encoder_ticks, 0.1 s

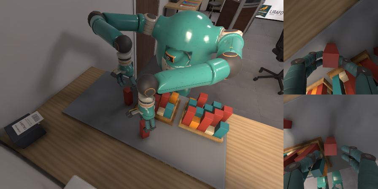R joints 113 67 -76 109 -80 88 -10, 481 -157 918, 0 1 -100, -21 -98 -1, 54, tips 0 -36 145, 12 35 147, -12 35 146. L joints 120 31 -87 56 -77 86 -77, 618 26 888, 0 1 -100, -59 -81 0, 33, tips 0 25 145, 12 -25 146, -12 -25 146. Torso joints 395. Base. Camera 900 151 1406, -61 -31 -73, -48 88 2
3336,2810,1185,3292,1138,3049,1935,54,0,-36,145,12,35,147,-12,35,146,3418,2404,1060,2686,1167,3024,1177,33,0,25,145,12,-25,146,-12,-25,146,395,0,0,2048

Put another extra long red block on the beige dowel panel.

3336,2810,1185,3293,1138,3049,1935,54,0,-36,145,12,35,147,-12,35,146,3432,2406,1065,2683,1173,3039,1175,18,0,9,139,12,-11,143,-12,-11,142,395,0,0,2048
